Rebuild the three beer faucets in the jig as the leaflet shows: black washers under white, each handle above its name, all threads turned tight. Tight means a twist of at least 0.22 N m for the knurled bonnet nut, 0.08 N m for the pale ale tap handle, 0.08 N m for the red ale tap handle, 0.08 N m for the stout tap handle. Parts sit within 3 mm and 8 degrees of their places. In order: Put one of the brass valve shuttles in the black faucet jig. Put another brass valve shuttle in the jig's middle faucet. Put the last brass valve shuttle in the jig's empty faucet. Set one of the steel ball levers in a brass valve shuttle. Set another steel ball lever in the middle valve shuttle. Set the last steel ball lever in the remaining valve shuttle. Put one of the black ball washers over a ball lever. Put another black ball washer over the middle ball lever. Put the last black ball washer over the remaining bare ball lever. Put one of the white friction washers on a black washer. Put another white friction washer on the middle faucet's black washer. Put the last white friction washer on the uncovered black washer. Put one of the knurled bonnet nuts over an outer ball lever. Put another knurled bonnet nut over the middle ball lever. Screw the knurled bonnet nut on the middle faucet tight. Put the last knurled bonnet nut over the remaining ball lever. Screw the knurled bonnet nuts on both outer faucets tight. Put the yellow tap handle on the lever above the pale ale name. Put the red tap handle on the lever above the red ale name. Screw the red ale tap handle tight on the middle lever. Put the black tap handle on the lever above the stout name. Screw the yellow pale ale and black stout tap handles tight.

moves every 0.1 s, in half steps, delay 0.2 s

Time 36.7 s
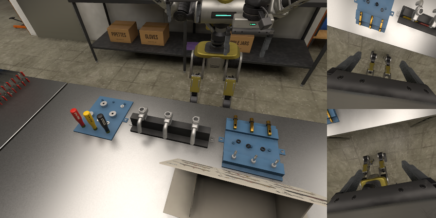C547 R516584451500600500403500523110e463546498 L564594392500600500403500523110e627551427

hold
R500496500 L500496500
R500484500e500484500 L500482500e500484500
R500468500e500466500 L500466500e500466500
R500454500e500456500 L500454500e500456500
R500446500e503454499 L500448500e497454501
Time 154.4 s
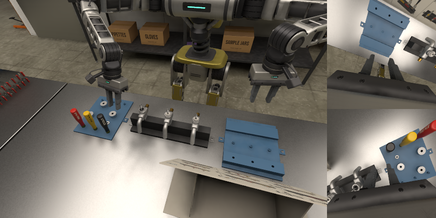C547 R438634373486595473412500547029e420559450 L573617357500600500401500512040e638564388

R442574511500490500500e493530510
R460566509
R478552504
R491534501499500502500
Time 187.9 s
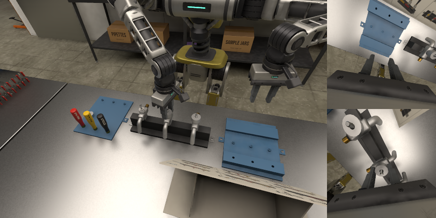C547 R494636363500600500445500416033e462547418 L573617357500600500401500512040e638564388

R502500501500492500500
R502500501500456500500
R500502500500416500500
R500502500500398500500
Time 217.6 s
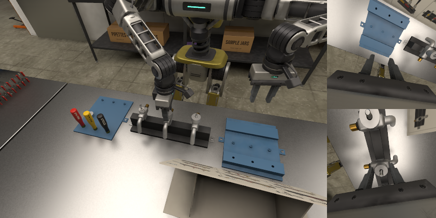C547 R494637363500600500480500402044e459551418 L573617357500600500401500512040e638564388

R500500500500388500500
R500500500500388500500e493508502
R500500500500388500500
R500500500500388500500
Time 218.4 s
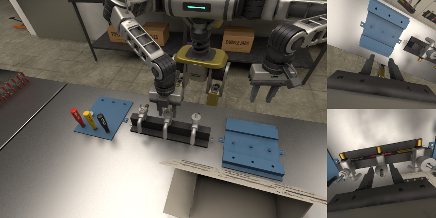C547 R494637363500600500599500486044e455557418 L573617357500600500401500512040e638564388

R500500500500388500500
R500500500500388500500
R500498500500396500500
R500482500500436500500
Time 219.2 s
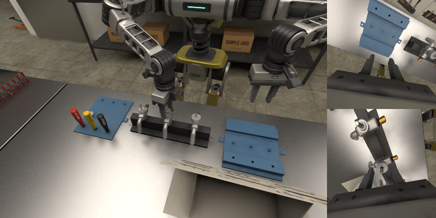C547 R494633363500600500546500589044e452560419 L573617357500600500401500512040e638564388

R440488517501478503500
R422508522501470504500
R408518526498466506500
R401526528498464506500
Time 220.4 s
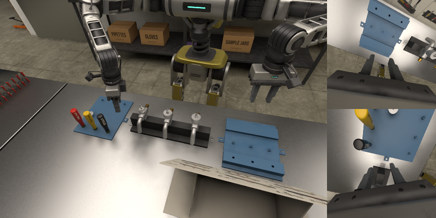C547 R440638379491599496482502598047e423559445 L573617357500600500401500512040e638564388

R399528530500464506500
R399528528498464506500
R404530527498464506500e484512539
R418534523500468506500
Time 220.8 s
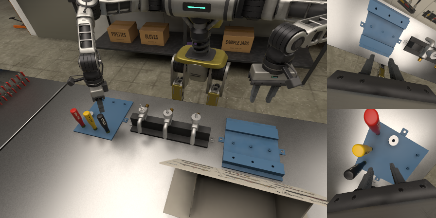C547 R417644385488599493457501590047e417564455 L573617357500600500401500512040e638564388

R434536517500476506500
R457536512499486502500
R477534507
R492520504
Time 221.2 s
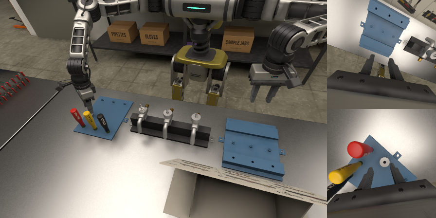C547 R401652390486599490439500579047e414567461 L573617357500600500401500512040e638565388

R498506499
hold
hold
hold
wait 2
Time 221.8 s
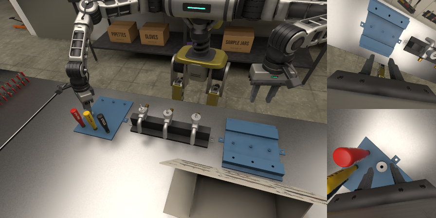C547 R399655390487599489438500579047e414570461 L573617357500600500401500512040e638565388

R502510501
R502522501
R500530500
R500528500
R500522500
R500514500
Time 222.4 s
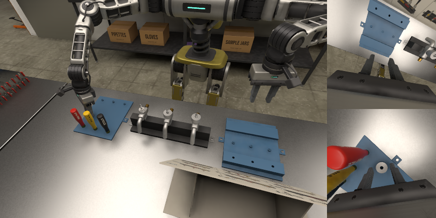C547 R399659390487599489438500579047e414572460 L573617357500600500401500512040e638565388

R500508500
hold
R500500500
R500500500499500502460
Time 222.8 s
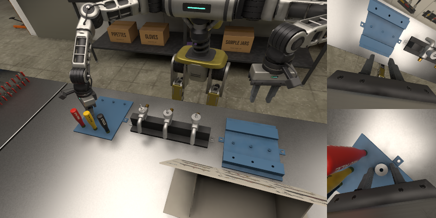C547 R399662391487599489438500579047e415574459 L573617357500600500401500512040e638565388

R500500500499500502460
R500500500500500500461
hold
hold
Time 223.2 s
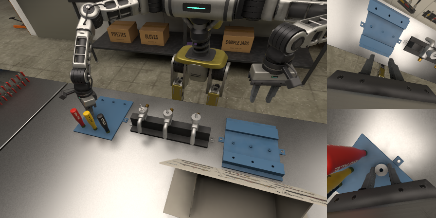C547 R399663391486598489438500579033e415574459 L573617357500600500401500512040e638565388

hold
R502480501 L479502500500500500506
R507460498 L456502499
R526440491 L429504499
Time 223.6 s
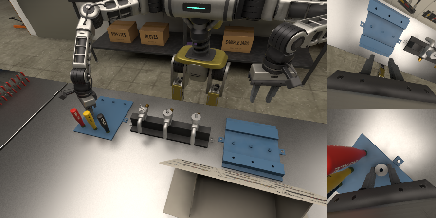C547 R399662391486598489438500579033e415574459 L573617357500600500401500512041e638565388

R546428487 L408504499e429484447
R567426481 L396506497e414478446
R580436477 L392506498e407486450
R589446475 L390506497e400494457
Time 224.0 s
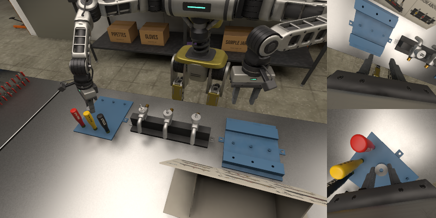C547 R406648388486598489439500579033e414567461 L556618356500600500401500512046e627563379

R592450474 L390506497
R596456475 L398516498
R596456473 L409524497
R597458471e532468451 L438530498
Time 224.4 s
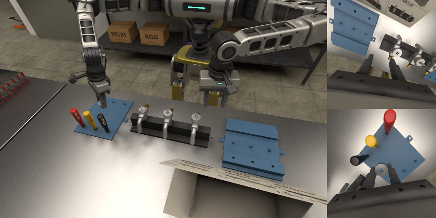C547 R426637383486598489439500579033e416561457 L532620356501600500401501512046e605560369

R597458471 L467532498
R598456474 L490520499
R596460475 L498508499
R589470475
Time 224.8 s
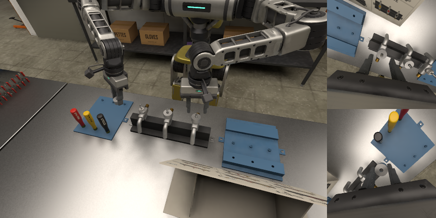C547 R447628377486598489439500579033e423555447 L520626356501600500401501512046e591563367

R580482477
R557502484
R530516490
R510514495
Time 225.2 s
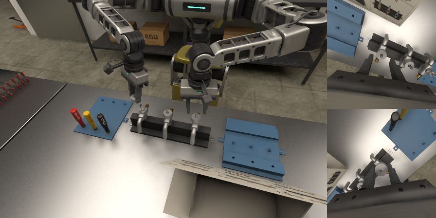C547 R466622372486598489438500579033e432551436 L520626355500600500401500512046e591564367

R503506499
hold
hold
hold
hold
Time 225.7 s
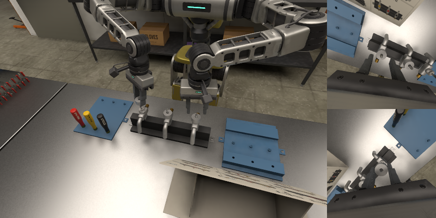C547 R468625371486598489438500579033e434552434 L520626356500600500401500512046e591564367

hold
R499508502
R499518502
R500520500
R500516500
R500508500
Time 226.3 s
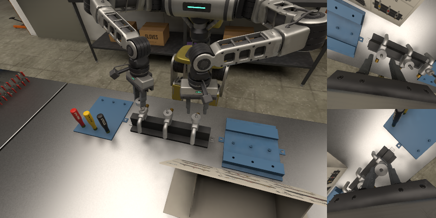C547 R468627372486598489439500579033e434553433 L520626355500600500401500512046e591564367

hold
hold
R500510500
R500522500
R500528500
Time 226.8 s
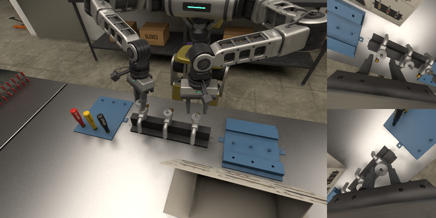C547 R468629371486598489438500579033e434554433 L520626355500600500401500512046e591564367

R500526500
R500522500
R500514500
R500506500
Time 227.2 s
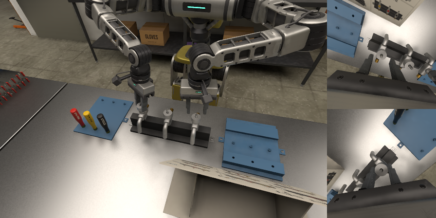C547 R468634371486598489438500579033e434557432 L520626355500600500401500512046e591564367

hold
hold
R500502500500500500510 L500500500500454500500
L500500500500406500500
R500502500504500495500 L500500500500390500500
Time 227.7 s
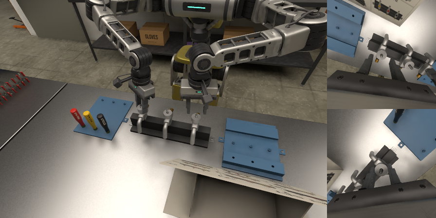C547 R468636371486598489438500579033e434558432 L520626356500600500401500512046e591564367

R500500500507500492500 L500500500500388500500e497488501
R500500500510500486500e501504498 L500500500500388500500
R500500500514500483500 L500498500499388502500
R500500500510500486500 L500498500499388502500
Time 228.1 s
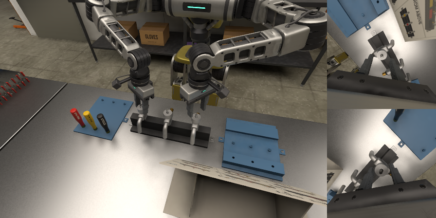C547 R468636371489599492438500579043e434559432 L520626356501600500420500441046e591563367

R500500500507500490460 L500500500502388501500
R500498500504500495460 L500500500502390501500
R500500500501500498467 L500500500500390500500
R500500500500500500500 L500500500500388500500
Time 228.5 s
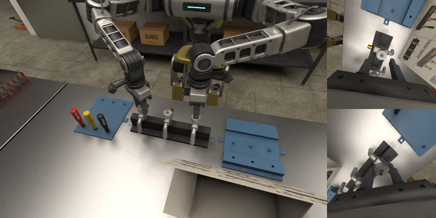C547 R468636371500600500438500579033e434561432 L520626356500600500491500400046e591561367

L500500500500388500500e496490501
L500500500500388500500
L499500502500388500500
L500500500500388500500
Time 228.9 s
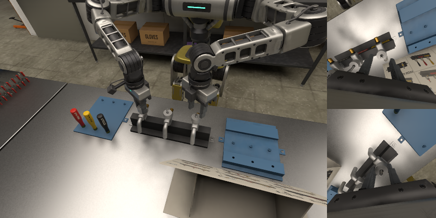C547 R468636371500600500438500579033e434561432 L520626355500600500567500426046e591560367

L500502500500396500497
L500516500500436500500
L500530500500478500500
L501536498
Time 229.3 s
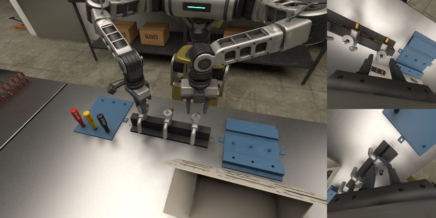C547 R468636371500600500438500579033e434561432 L520626356500600500600500499046e591559367

L499534497e496508499
L499528497500500500500
L500520500
L502512501
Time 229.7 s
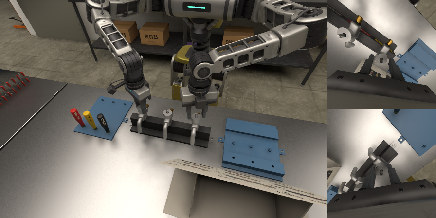C547 R468636371500600500438500579033e434561432 L520632355500600500600500509043e590562367

hold
L500502500
L500500500500500500460
L500500500500500500460
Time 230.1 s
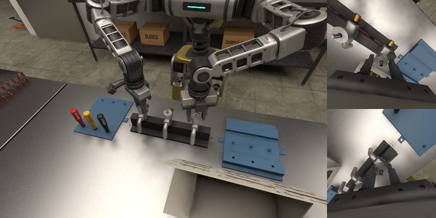C547 R468636371500600500438500579033e434561432 L520636355500600500600500509043e590563367

L500500500500500500467
hold
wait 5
R500500500500546500500 L500500500500544500500
R500500500500590500500 L500500500500590500500
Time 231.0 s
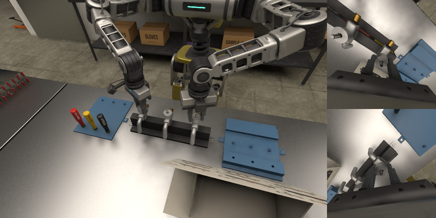C547 R468636371500600500438500579033e434561432 L520636355500600500600500509033e590563366

R500500500500608500500 L500500500500606500500
R500500500500608500500 L500500500500606500500
R500500500500608500500 L500498500500608500500
R500500500500610500500e508484496 L500498500500608500500
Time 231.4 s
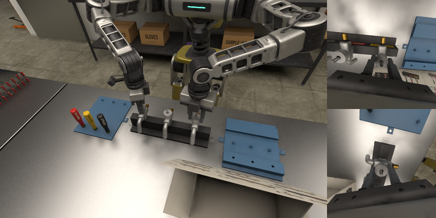C547 R468636371500600500497500600033e434560432 L520636355500600500586500449033e590564366

R500500500500610500500 L500498500500608500500
R500500500500610500500 L500498500500608500500e502496501
R500500500500610500500 L500498500498608499500
R500500500500610500500 L500498500498608499500
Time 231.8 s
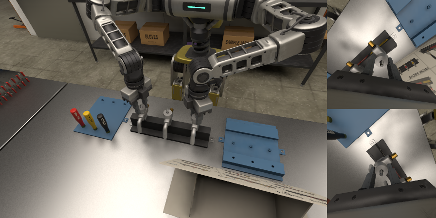C547 R468636371500600500571500570033e435558431 L520636355500600501523501403033e590566366

R500500500500610500500 L500498500500608500500
R500500500500608500500 L500498500500606500500
R500498500500608500500e509484497 L500498500500606500500
R500498500500610500500 L500498500500608500500
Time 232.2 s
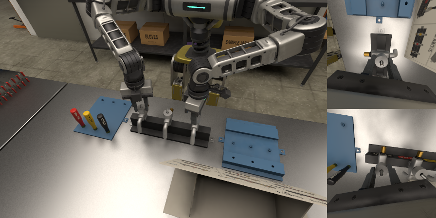C547 R468636371500600500600500496033e436555431 L520636355500600500445500416033e590566366

R500498500500610500500 L500498500500608500500e502494501
R500498500500610500500 L500498500500608500500
R500498500500610500500 L500498500500608500500
R500498500500610500500 L500498500500608500500
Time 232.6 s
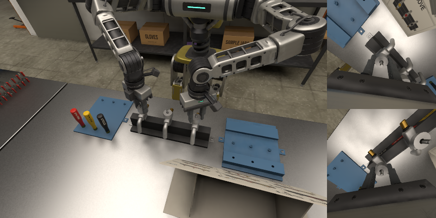C547 R468636371500600500565500424033e438552430 L520636355500600500402500481033e590566366

R500498500500608500500e503498499 L500498500500606500500
R500498500500608500500 L500498500500606500500
R500498500500610500500 L500498500500608500500
R500498500500602500500 L500498500500602500500
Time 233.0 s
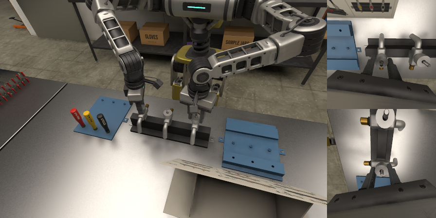C547 R468636371500600500499500400033e439550430 L520636355500600500413500549033e590567366

R500498500500564500500 L500498500500562500500
L500498500500522500500
R500498500500504500500
hold
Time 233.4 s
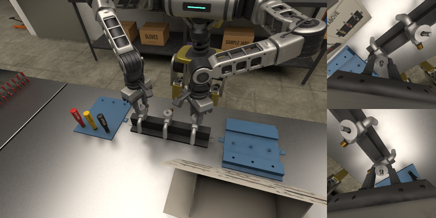C547 R468636372500600500436500424033e441548430 L520636355500600500463500593033e590568366

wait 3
L500496500
R500496500
hold
hold
R500496500500500500510 L500496500500500500510
hold
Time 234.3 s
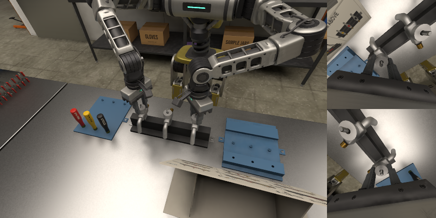C547 R468636372500600500435500424033e441548430 L520636355500600500464500593033e590568366

hold
L500500500500500500500
R500502500500476500500 L500502500500476500500e502494501
R499502502500432500500 L499500502500432500500
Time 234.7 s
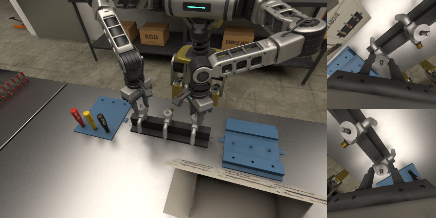C547 R468636371500600500435500424043e441548430 L520636355500600500464500593043e591568366

R499500502500402500500 L499500502500402500500
R500500500500394500500 L500502500500392500500
R501500498500394500500 L502502501500392500500e502494501
R500500500500392500500 L502500501500392500500
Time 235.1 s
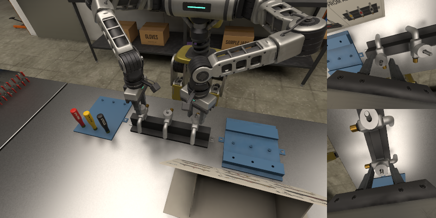C547 R468636372500600500482500402043e439550430 L520636355500600500422500562043e590567366

R500500500500392500500 L500498500500390500500
R500500500500392500500 L498500499500390500500
R500500500500392500500e495508503 L500500500499392502500
R500500500500394500500 L500500500499392502500
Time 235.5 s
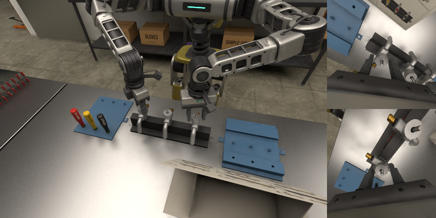C547 R468636372500600500559500419043e437554431 L520636355501600500401501485043e590566366

R500500500500394500500 L500500500502392501500e500494500
R500500500500392500500 L500500500502390501500
R500500500500392500500 L500500500500390500500
R499502502500392500500 L500502500500392500500
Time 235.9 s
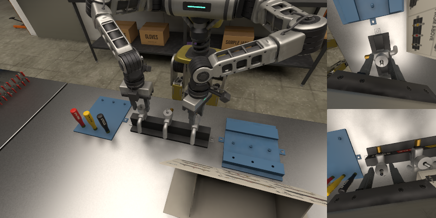C547 R468636371500600500599500487043e436556431 L520636355500600500443500418043e590566366

R500500500500392500500 L500500500500392500500e496490501
R500500500500392500500 L500500500500392500500
R500500500500394500500 L500498500500392500500
R500500500500394500500e497504501 L500500500500390500500
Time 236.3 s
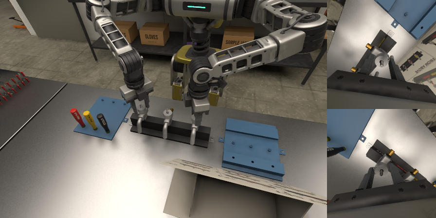C547 R468636371500600500578500563043e434559432 L520636355500600500521500402043e590565366

R500500500500392500500 L500500500500390500500
R500500500500392500500 L500500500500392500500
R500500500500392500500 L500500500500392500500
R500500500500392500500 L500500500500390500500
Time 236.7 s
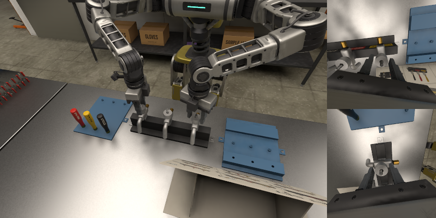C547 R468636372500600500519500598043e434560432 L520636355500600500580500440043e590564366

R500500500502394501500 L500498500500390500500
R500500500502394501500e501502498 L500498500500392500500e499492502
R500500500500392500500 L500500500500392500500
R500500500500392500500 L500500500500392500500
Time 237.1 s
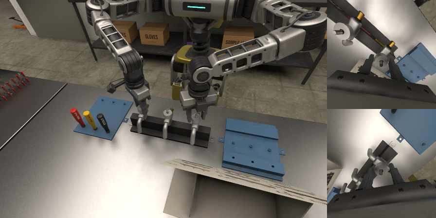C547 R468636372500600500435500576043e433563432 L520636355500600500596500528043e590564366

R500500500500392500500 L500500500500392500500e497490501
R501500498500392500500 L500500500500390500500
R500500500500416500500 L500500500500416500500
R500500500500460500500 L500500500502460501500
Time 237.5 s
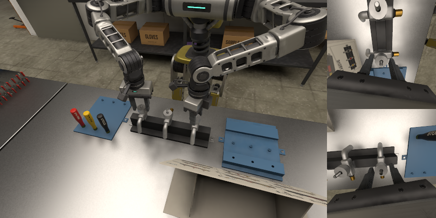C547 R468636371500600500400500504043e433564432 L520636355500600500546500589043e589562367

hold
L500500500500498500500
R500500500500500500460 L500502500500500500460
R500500500500500500460 L500500500500500500460
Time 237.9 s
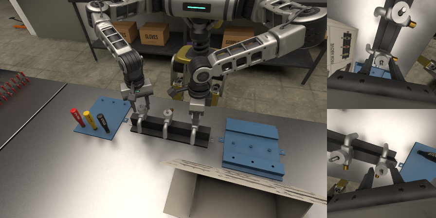C547 R468636371500600500403500477043e432565432 L520636355500600500519500598043e589561367

R500500500500500500460 L500500500500500500460
R500500500500502500490 L500500500500500500490
R500500500500526500490e503490499 L500500500500524500490
R500500500500568500490 L500500500500568500490
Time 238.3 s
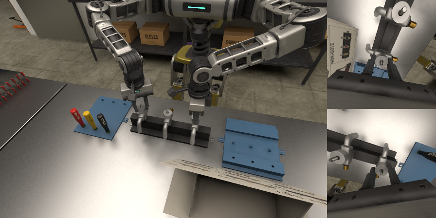C547 R468636371500600500403500476033e432565432 L520636355500600500519500598033e589561367

R500500500500598500500 L500500500500600500500
R500500500500608500500 L500500500500608500500
R500500500500608500500 L500500500500608500500
R500500500500608500500 L500500500500608500500e500500500
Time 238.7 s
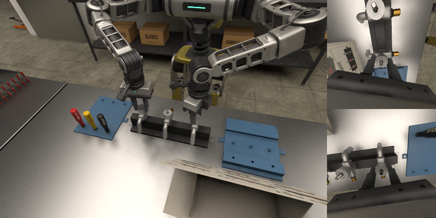C547 R468636371500600500404500530033e433563432 L520636355500600500567500575033e589562367

R500500500500610500500 L500500500500610500500
R500500500500610500500e502488501 L500500500500610500500
R500500500500608500500 L500498500500610500500
R500500500500608500500 L500498500500608500500
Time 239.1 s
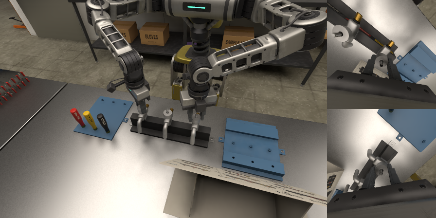C547 R468636371500600500456500590033e433563432 L520636355500600500600500502033e589563366

R500500500500610500500 L500498500499608502500
R500500500500610500500e505488497 L500498500499610502500
R500500500500610500500 L500498500500610500500
R500500500500608500500 L500498500500608500500e500500500
